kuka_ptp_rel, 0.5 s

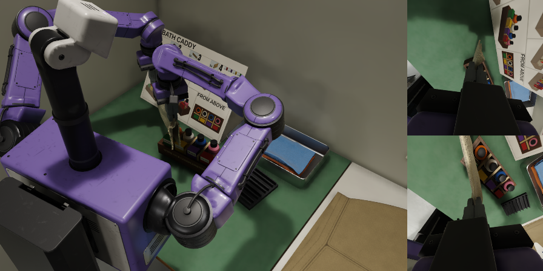R joints 107 13 86 92 -38 -109 64, 440 40 232, 0 0 -100, 77 -64 0, 5. L joints 136 22 36 86 114 83 -120, 557 181 232, 0 0 -100, 77 -63 0, 5. Torso joints 718. Base. Camera -327 -492 1062, 62 34 -70, 48 -88 0

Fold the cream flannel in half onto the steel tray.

R: PTP_REL {A1 0.04, A2 -0.14, A3 -0.01, A4 -0.07, A5 0.03, A6 -0.02, A7 0.08}
R: GRIP(4.4)
L: PTP_REL {A1 0.05, A2 0.06, A3 0.02, A4 0.07, A5 0.00, A6 -0.01, A7 0.02}
L: GRIP(4.6)
SET_base({forward 25.3, left -3.2, turn_left -14.64})
